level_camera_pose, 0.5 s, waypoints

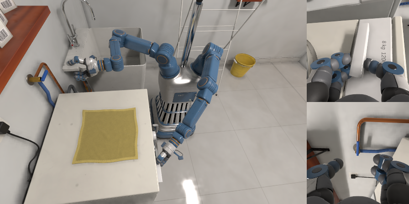R -385 566 631, -96 -1 -29, 0 100 -2, 59, tips 0 -42 116, 15 40 117, -15 40 117. L 69 859 246, -64 28 -72, -17 -96 -23, 17, tips 0 22 109, 15 -22 110, -14 -13 112. Camera 1615, 4 80 60, 100 -4 0
R404642408404499471500600498059t500500500i500500500m500500500 L517715312436528428483404477017t500500500i500500500m500500500

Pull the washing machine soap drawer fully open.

R404642408404499471500600498060t500499500 L517714311437528428484404477000t500485488i500513492m499514489
